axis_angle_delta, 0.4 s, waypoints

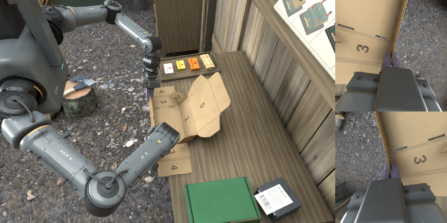R 404 -155 36, -19 38 -91, 97 -9 -24, 8. L 402 172 38, -19 -37 -91, -97 -9 23, 7. Base. Camera 434 -738 989, 4 65 -76, 99 -12 -5

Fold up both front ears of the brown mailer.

right position: 0.0 -0.1 0.0; rotation: -0.50 -0.64 0.58 26.8; gripper: 0.0
left position: 0.2 0.2 0.0; rotation: 0.51 -0.62 -0.59 26.6; gripper: 0.0
